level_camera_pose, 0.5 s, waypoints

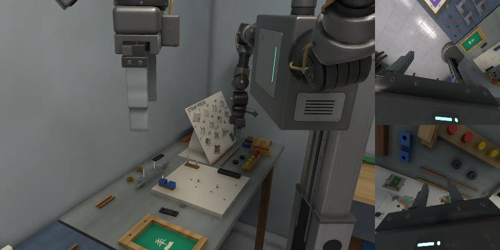R 268 608 1434, 0 100 0, 11 0 -99, 46. L -54 116 378, 0 100 0, -2 0 100, 110. Base. Camera 703, 1 36 93, 100 -2 0
R567652608500600500511500401046 L486529345500600500498500600110 B500500500

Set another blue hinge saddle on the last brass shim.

R586660629500600500466500406046
